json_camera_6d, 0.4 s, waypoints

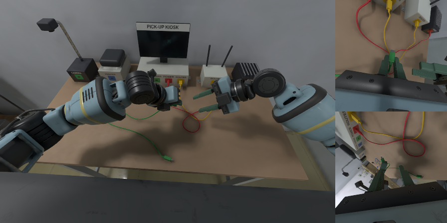R 119 -30 493, -74 24 63, 44 87 20, 44. L 38 -34 536, 55 15 82, 83 -14 -53, 15. Base. Head 3 55. Camera 516, 0 -57 -82
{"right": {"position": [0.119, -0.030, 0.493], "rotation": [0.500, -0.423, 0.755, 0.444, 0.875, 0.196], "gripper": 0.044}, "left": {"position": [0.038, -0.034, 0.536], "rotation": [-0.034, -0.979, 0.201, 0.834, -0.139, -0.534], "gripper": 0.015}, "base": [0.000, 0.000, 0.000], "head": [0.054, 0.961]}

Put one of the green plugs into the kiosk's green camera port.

{"right": {"position": [0.119, -0.030, 0.493], "rotation": [0.499, -0.423, 0.756, 0.443, 0.875, 0.196], "gripper": 0.044}, "left": {"position": [-0.031, -0.089, 0.610], "rotation": [0.000, -0.993, -0.121, 0.980, 0.024, -0.197], "gripper": 0.000}, "base": [0.000, 0.000, 0.000], "head": [0.054, 0.961]}
